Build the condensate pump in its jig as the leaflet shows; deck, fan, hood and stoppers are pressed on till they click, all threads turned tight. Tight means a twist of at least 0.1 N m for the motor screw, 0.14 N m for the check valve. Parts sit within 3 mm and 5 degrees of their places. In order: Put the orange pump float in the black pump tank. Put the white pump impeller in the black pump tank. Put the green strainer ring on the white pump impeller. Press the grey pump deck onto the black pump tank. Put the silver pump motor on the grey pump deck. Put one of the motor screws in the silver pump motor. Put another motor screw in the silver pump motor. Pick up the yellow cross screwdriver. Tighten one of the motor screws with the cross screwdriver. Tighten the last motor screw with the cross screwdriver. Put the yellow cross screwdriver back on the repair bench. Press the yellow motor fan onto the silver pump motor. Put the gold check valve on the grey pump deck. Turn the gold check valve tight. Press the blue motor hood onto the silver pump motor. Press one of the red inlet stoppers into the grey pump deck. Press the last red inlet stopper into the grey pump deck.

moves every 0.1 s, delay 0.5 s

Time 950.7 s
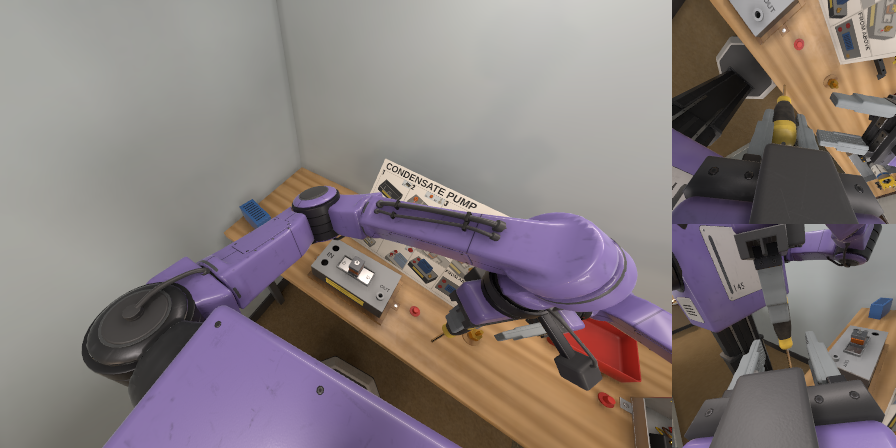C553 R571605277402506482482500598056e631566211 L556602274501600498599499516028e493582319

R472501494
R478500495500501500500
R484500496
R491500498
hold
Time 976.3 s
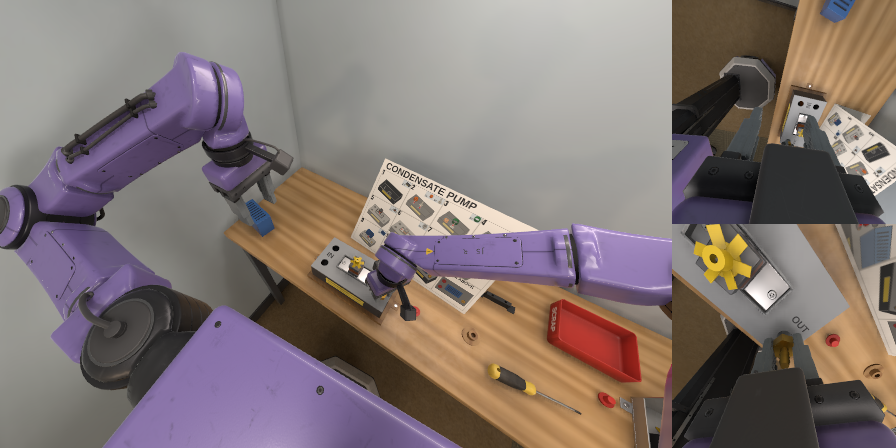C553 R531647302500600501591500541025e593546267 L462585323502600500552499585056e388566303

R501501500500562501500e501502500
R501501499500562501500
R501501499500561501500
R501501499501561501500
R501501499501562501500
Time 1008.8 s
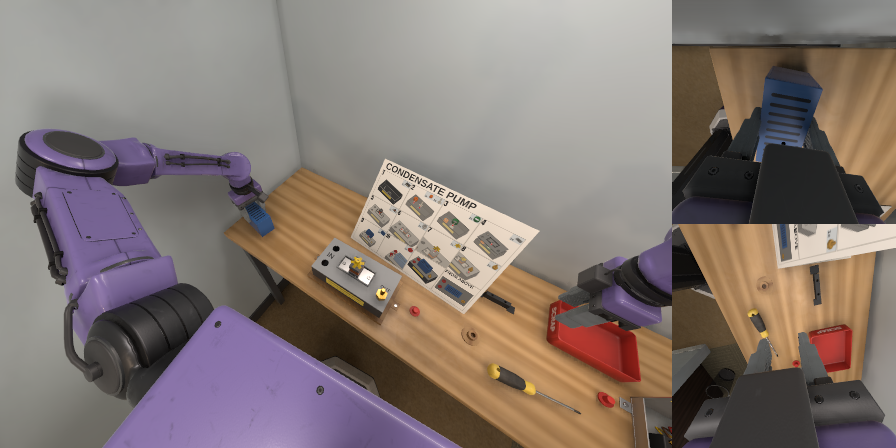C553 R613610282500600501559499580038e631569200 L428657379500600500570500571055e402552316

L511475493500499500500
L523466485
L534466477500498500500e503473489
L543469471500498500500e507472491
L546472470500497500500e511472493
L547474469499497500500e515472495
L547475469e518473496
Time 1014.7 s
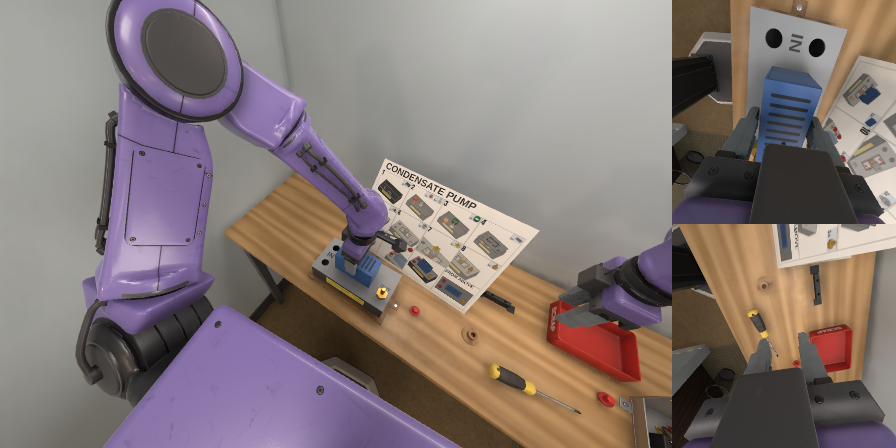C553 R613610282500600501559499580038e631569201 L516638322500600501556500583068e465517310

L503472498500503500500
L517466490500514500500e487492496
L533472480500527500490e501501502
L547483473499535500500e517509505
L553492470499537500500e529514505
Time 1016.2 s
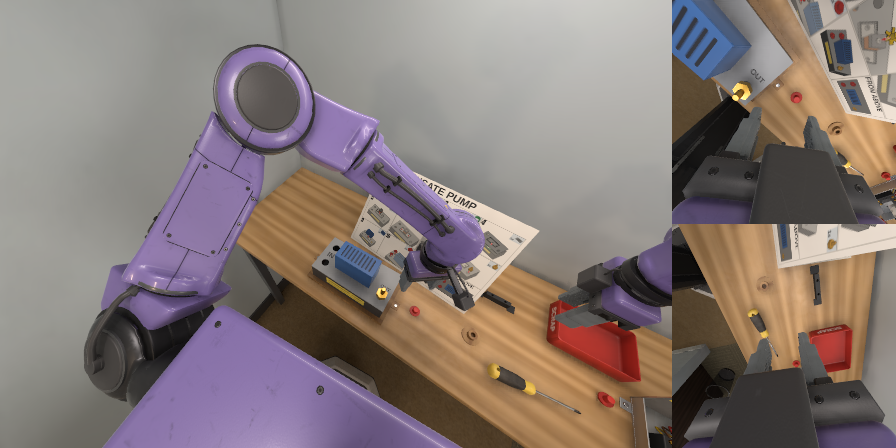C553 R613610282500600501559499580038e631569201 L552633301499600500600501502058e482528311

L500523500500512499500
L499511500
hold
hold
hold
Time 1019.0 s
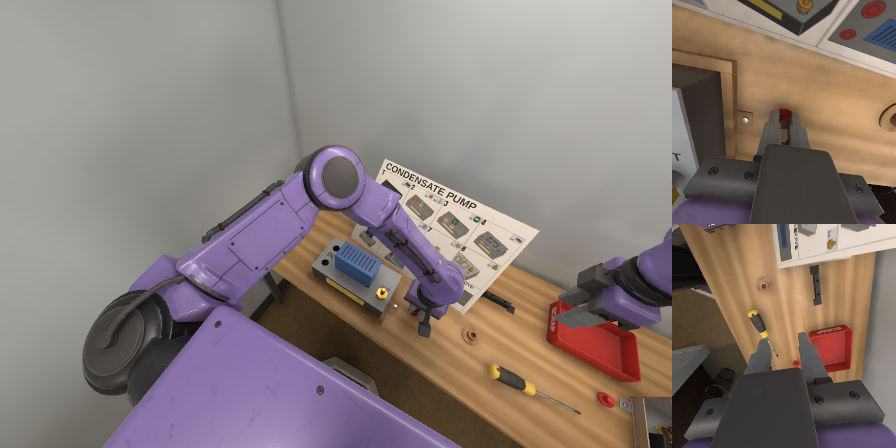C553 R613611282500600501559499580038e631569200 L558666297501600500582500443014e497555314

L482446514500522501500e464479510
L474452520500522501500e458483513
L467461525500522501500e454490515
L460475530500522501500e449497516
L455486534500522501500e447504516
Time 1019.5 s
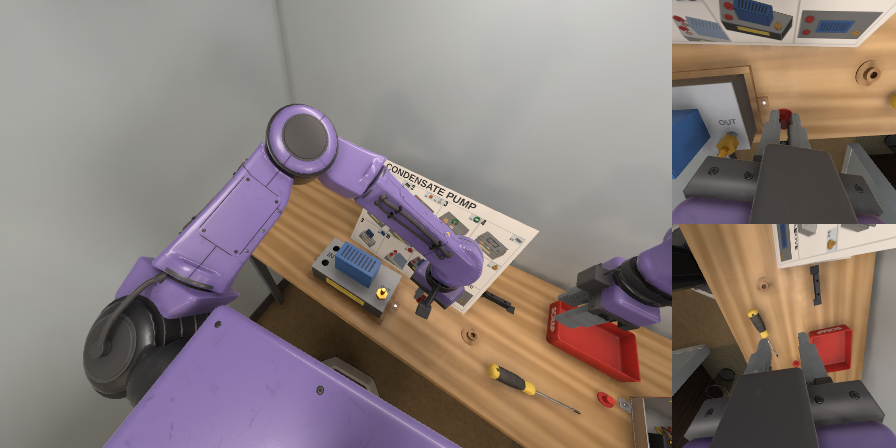C553 R613611282500600501559499580038e631569200 L557642299501600501562500422014e487543318

L452495536500522501500e445510515
L451499536500522501500e445513512
L451501536500522501500e446516508
L452502535500522501500e447517504
L452505535500522501500e449520501
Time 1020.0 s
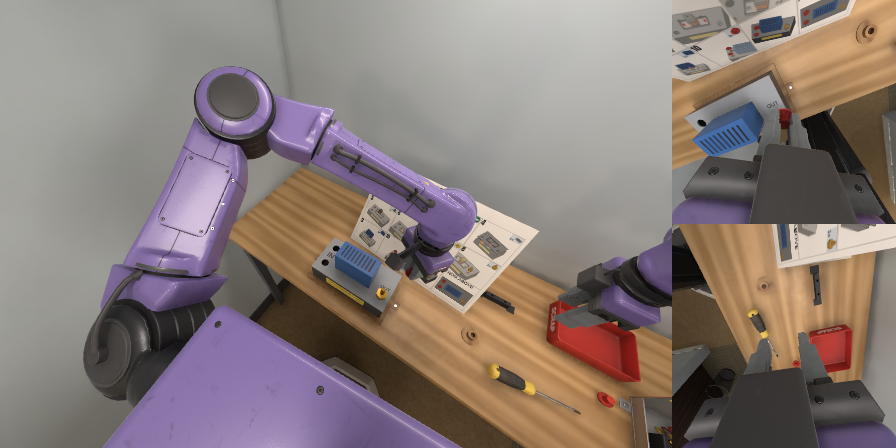C553 R613611282500600501559499580038e631569200 L544621308501600501531500405014e467537325

L453511534500522501500e452524499
L457523532500522501500
L462534528500522501500
L472545521500522501500
L481550514501521501500
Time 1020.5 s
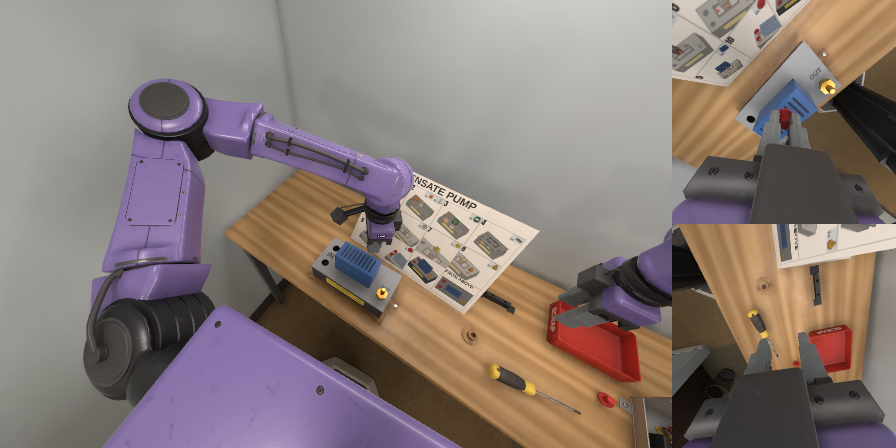C553 R613611282500600501559499580038e631569200 L522620325502600500495500400014e440543329

L490547507501517501500e498525504
L496539503501512500500
L499523501500507500500
hold
hold
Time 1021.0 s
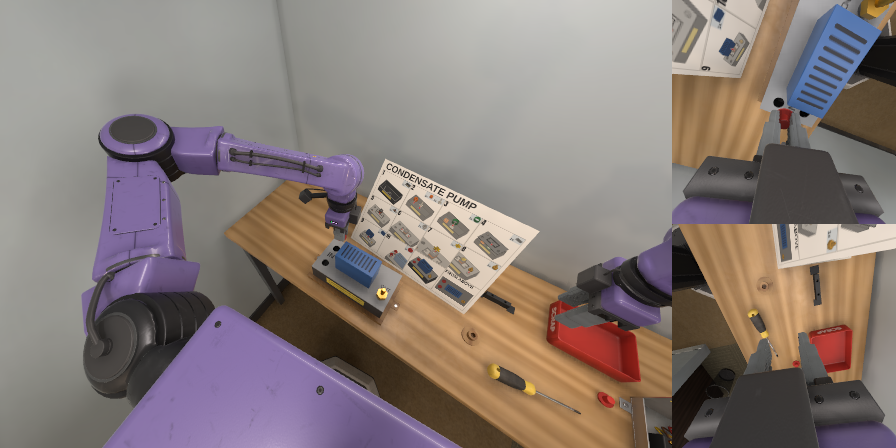C553 R613611282500600501559499580038e631569200 L504631338501600499460499408014e423555329

L500500499
hold
hold
L501502501500500499500
L501504502
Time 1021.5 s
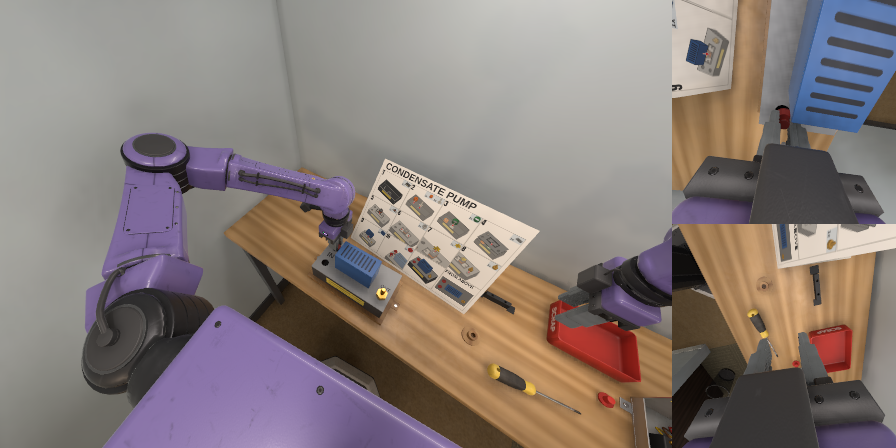C553 R613610282500600501559499580038e631569200 L501646340500600499444499417014e423562330

L501506501
L501508500
L500509500
L500508500
L500506500
hold
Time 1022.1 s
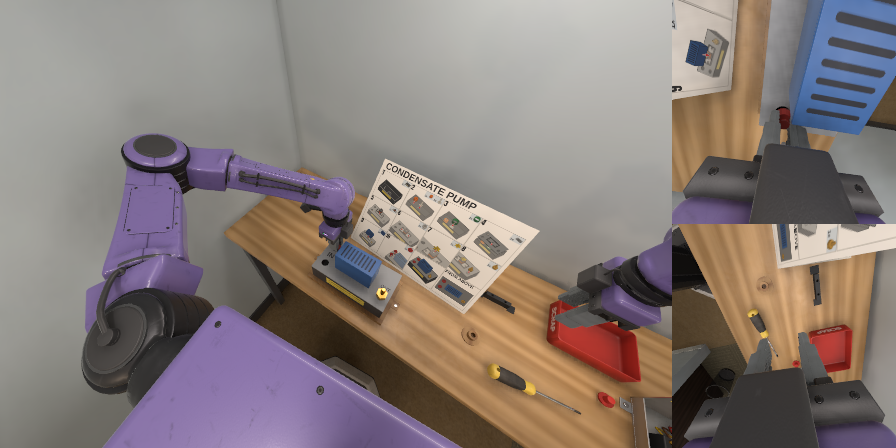C553 R613610282500600501559499580038e631569200 L501647341501600499444500417014e423563330

hold
L501505499
L501509499
L501512499
L501515499
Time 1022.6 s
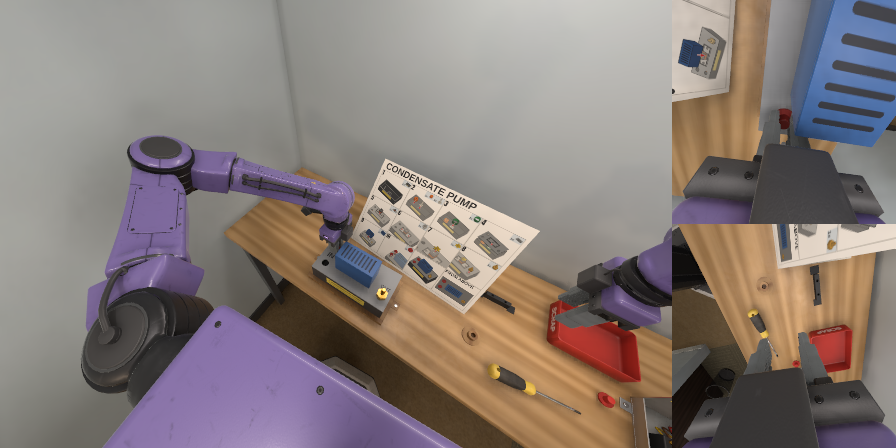C553 R613610282500600501559499580038e631569200 L501650341501600500444500417014e424564331

L501515499
L501513499
L501506499
L500501499
L501499499
L501499499500500499500
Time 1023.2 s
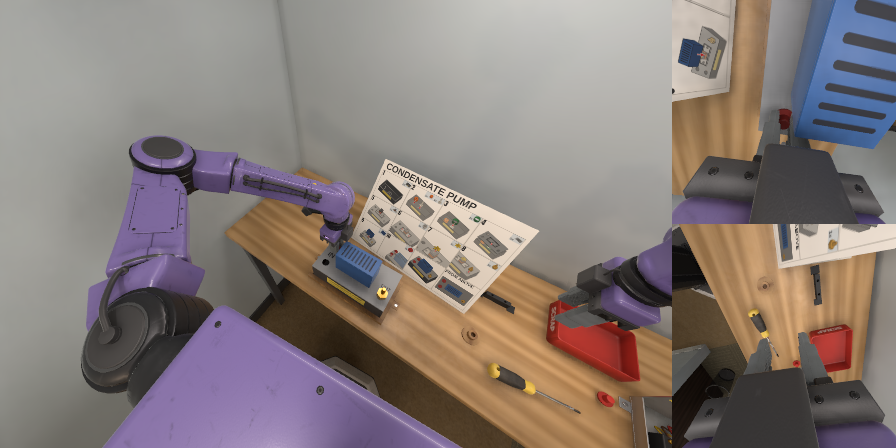C553 R613610282500600501559499580038e632569201 L502651342501600500444501417014e425564332

hold
hold
hold
L501499499500500500512
hold
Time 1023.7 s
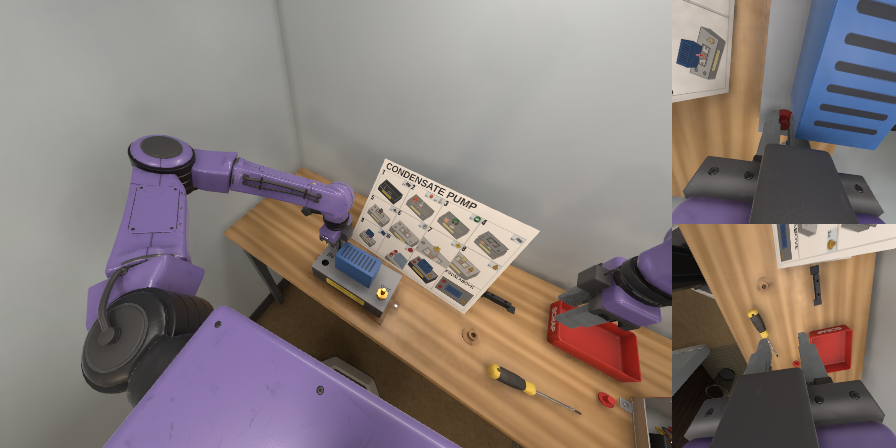C553 R613610281500600501559499580038e631569200 L501651341500600500444500417014e424563331

hold
hold
hold
hold
R509508493500500500508 L498487501500499500500e495500498
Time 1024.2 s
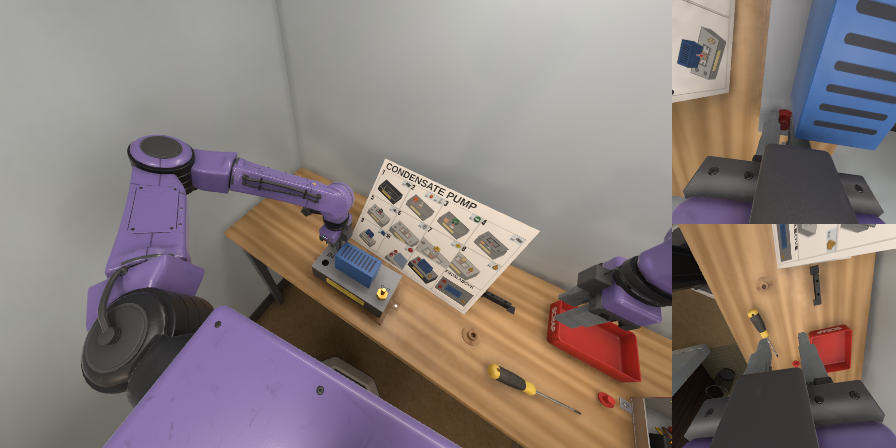C553 R613610282500600501559499580038e631569200 L501651341501600500444500417026e424563331

R519517486 L494475503500497500500
R530527478 L480470510500494500500
R535531474 L464475517500491500500
R538534472 L452483523500489500500
R538534472 L447489526499488500500
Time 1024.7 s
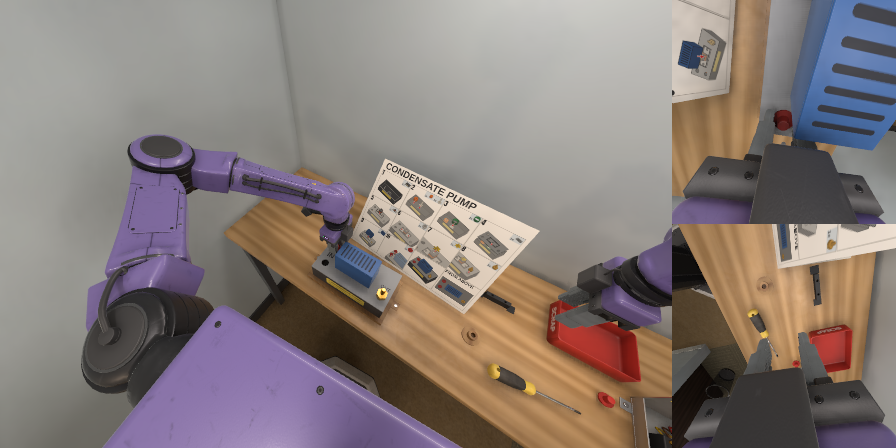C553 R613610282500600501559499580038e631569200 L501651341501600500444500417026e424563331

R539535472 L446493527499488500500e463512475
R540535472 L446495527500488501500
R540535472 L447496526500489501500
R540536471 L449496526500489501500
R539536471 L456496522500490501500
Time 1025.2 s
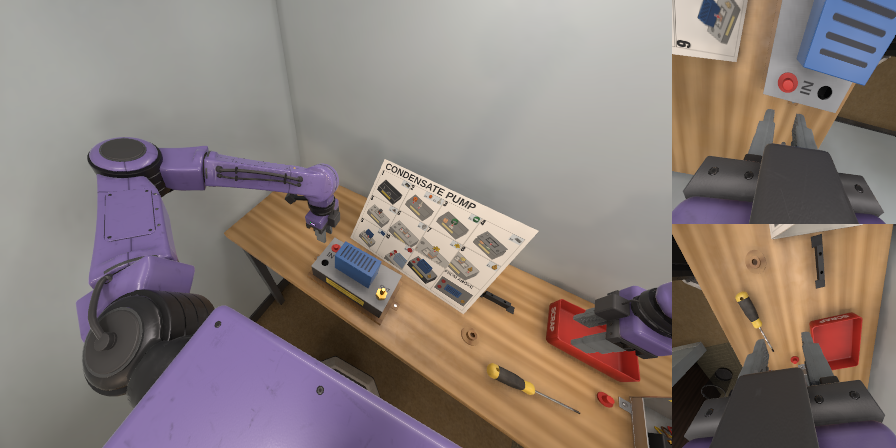C553 R626623272500600501559499580046e628571188 L490640347501600500453501412026e411562325

R538536472499500500500 L466497517500492501500
R537538474 L481499509
R534539477 L493500504
R525537483500500499500
R515530490
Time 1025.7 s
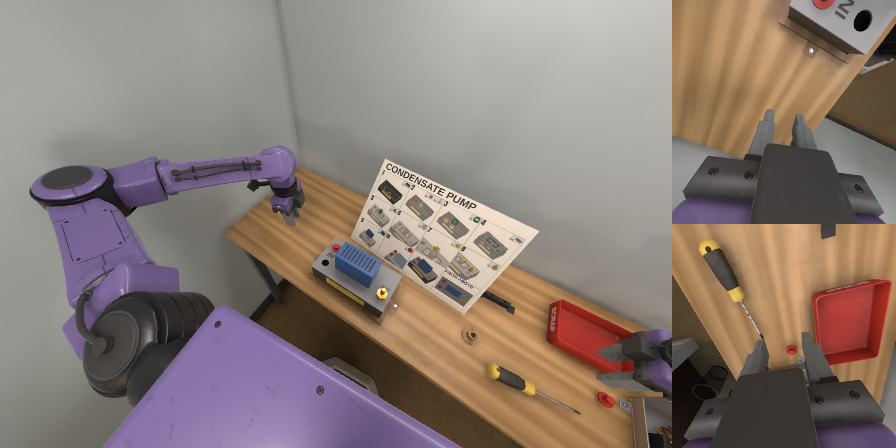C553 R645639259500600501559499580046e625571178 L465637359502600500470501405026e396567313

R506518496
hold
hold
hold
hold
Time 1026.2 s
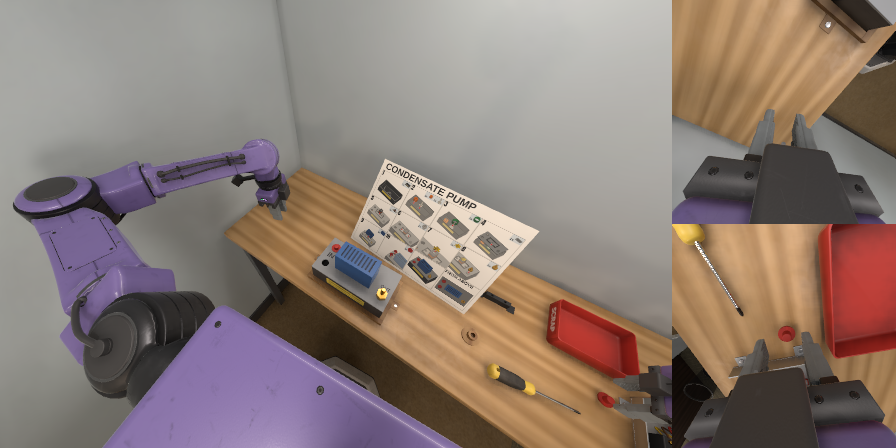C553 R661657247499600500559501580046e625573178 L456636363501600500477500403026e392568309

R501507501
R500513502
R500516502
R500513501
hold
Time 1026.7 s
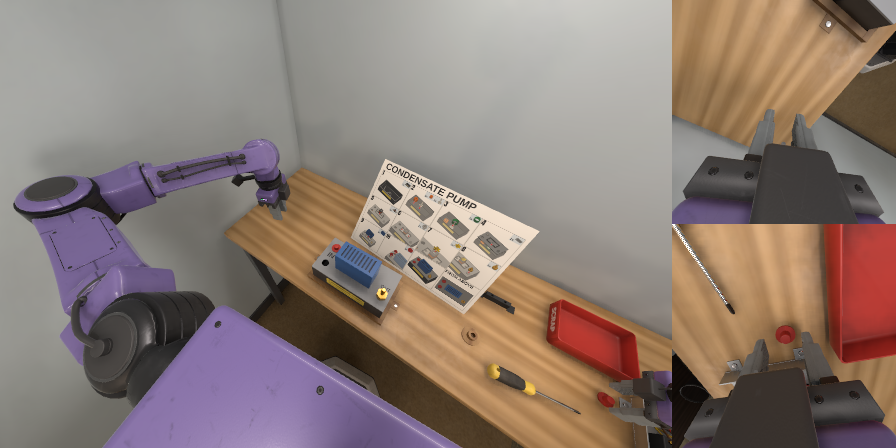C553 R663662246500600500559500581046e626573179 L457636363501600500477500403026e393568309

hold
hold
R499500500500500500460
R500500500500500500460
R500500500500500500460
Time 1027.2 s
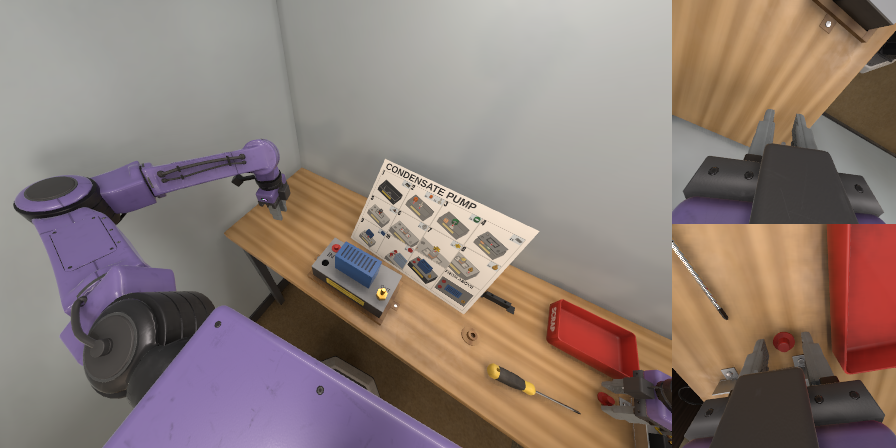C553 R663667247500600500559500581046e626574181 L457636363501600500477500403026e393568309

R500500500500500500486
hold
hold
R495488503
R487477506
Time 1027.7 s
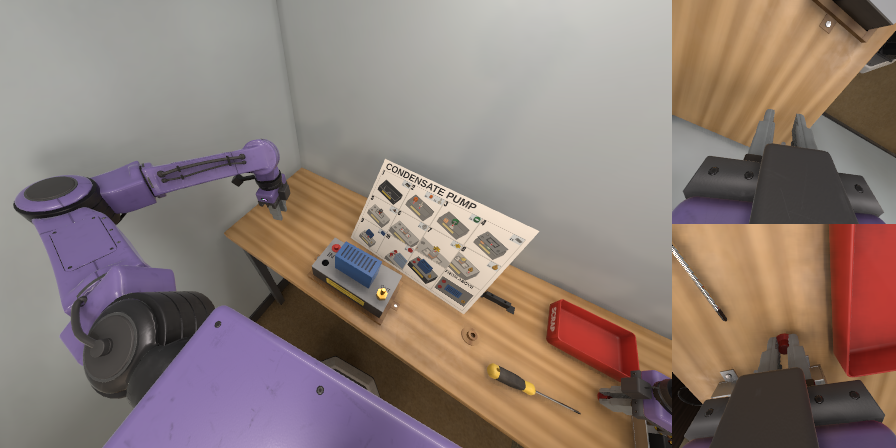C553 R663668247500600500559500580014e626574181 L457636363501600500477500403026e393568309

R473471513
R460473519
R451478524
R448481525
R447483526
R447484526500499501500
R446485526
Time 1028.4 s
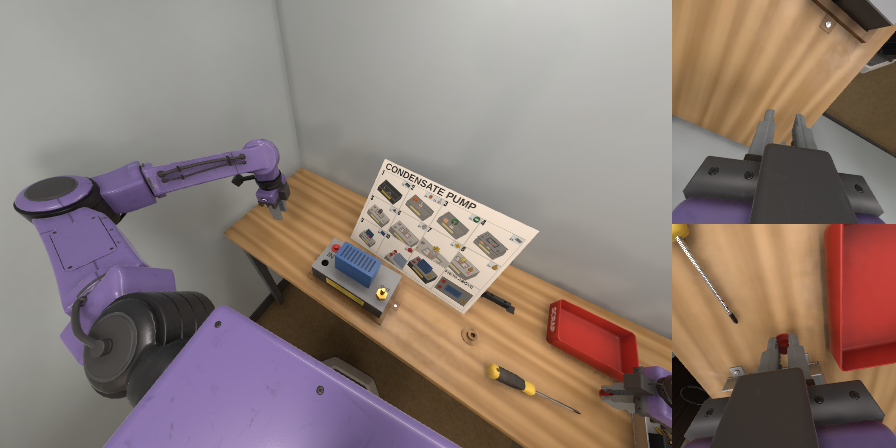C553 R658661249500600500559500580014e625573179 L456636363501600500477500403026e393568310

R446484526
R446484526e507504525
R446484526e507506530
R446485526e508507535
R446485526500499500500
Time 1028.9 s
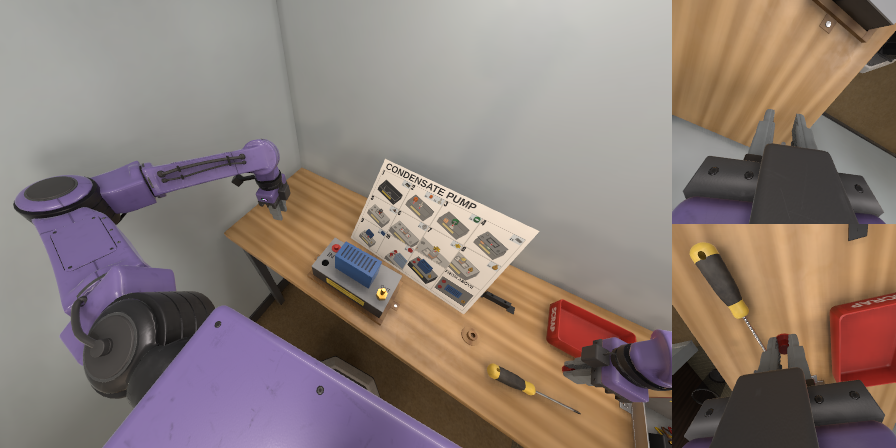C553 R634652261501600500559500581014e626573180 L457636363501600500477500403026e393568309

R446485526
R446484526
R446484526
R447484526
R447484526
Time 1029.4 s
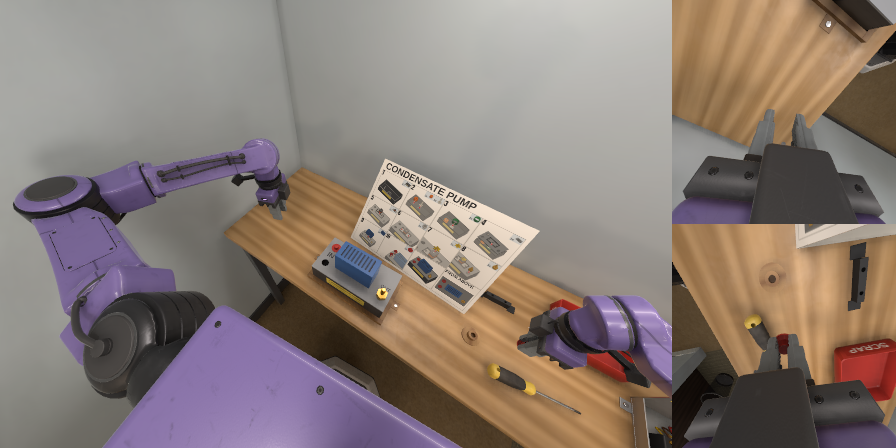C553 R609644273500600500559500581014e630575193 L457636363501600500477500403026e393568309

R447484526e487503557
R446485526
R446484526501499501500
R446484526
R446484526
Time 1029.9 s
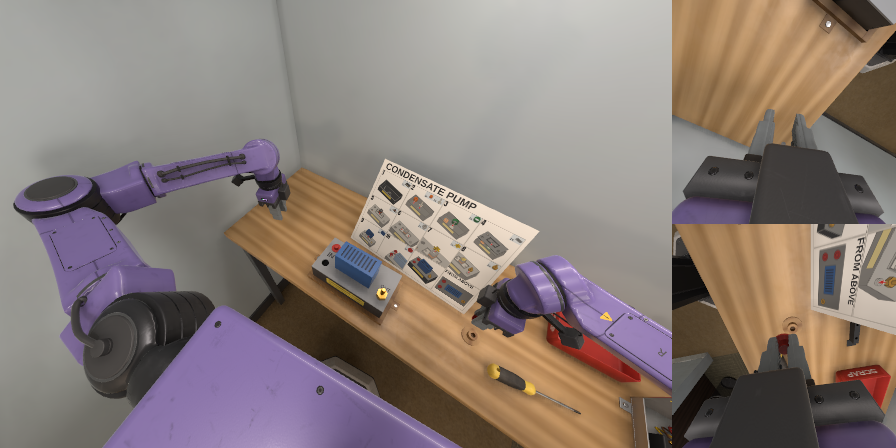C553 R583637285501600500558500581014e631576217 L457636363501600500477500403026e393568309

R446485526
R447484526
R447484526
R447484526
R446484526
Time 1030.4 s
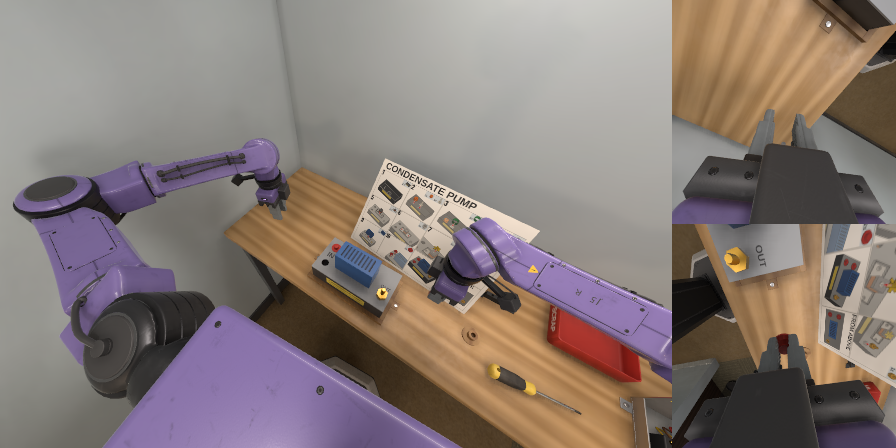C553 R558629297501600500557500582014e622576244 L457636363501600500477500403026e393568309

R446484526500499501500
R447485526
R447488527501499500500
R448500526
R451514524
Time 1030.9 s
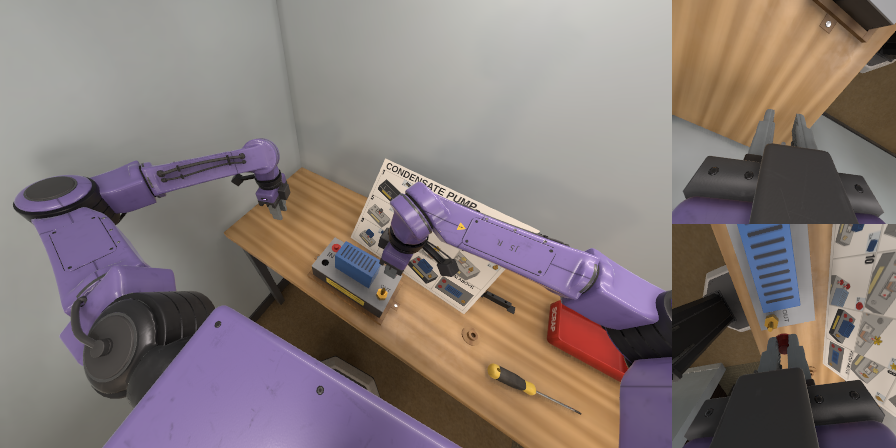C553 R532621309501600500557500582014e603572265 L457636363501600500477500403026e393568309

R461533520
R472546516
R483554511501499501500
R491555507
R497550504
